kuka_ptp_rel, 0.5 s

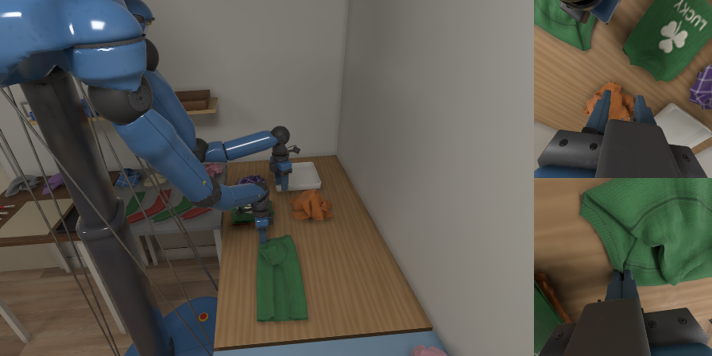R joints -43 21 45 -4 -70 56, 396 60 16, -1 -10 -99, -19 -98 10, 6. L joints -5 13 87 0 -100 -161, 516 180 183, 0 0 -100, -24 97 0, 39. Torso joints 825. Camera 204 -869 895, 20 83 -53, 96 -26 -5

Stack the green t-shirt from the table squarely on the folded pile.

R: PTP_REL {A1 -3.23, A2 -7.68, A3 12.09, A4 -6.09, A5 2.90, A6 5.33}
R: GRIP(7.1)
L: PTP_REL {A1 -1.61, A2 0.13, A3 -1.90, A4 1.35, A5 1.50, A6 -1.45}
